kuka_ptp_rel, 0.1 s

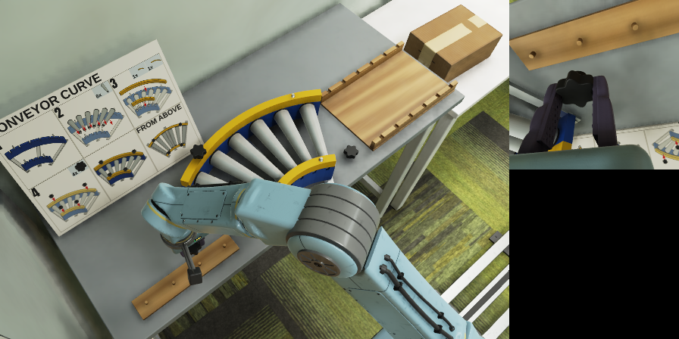R joints -24 37 2 93 -17 58 14, 555 234 87, 0 0 -100, 6 100 0, 31. Torso joints 504. Base. Camera 194 335 993, 40 -32 -86, -62 -78 0

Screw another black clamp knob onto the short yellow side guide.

PTP_REL {A1 2.26, A2 -2.53, A3 0.74, A4 0.97, A5 -0.80, A6 1.58, A7 -4.82}
GRIP(0.0)
